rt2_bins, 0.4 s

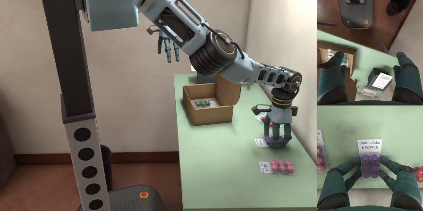R 514 -316 20, 0 0 -100, 33 94 0, 40, tips 19 -27 130, 19 29 131, -19 29 131, -19 -29 131. L 310 182 197, 0 -1 -100, -1 100 -1, 112, tips 19 66 131, 19 -66 131, -19 -66 131, -19 66 131. Base. Camera -101 -964 600, 26 84 -48, 95 -32 -4

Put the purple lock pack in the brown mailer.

0 127 128 146 128 128 128 171 128 128 128 128 128 128 128 128 128 128 128 128 128 128 128 128 128 128 0 128 128 128 128 128 128 128 128 128 128 128 128 128 128 128
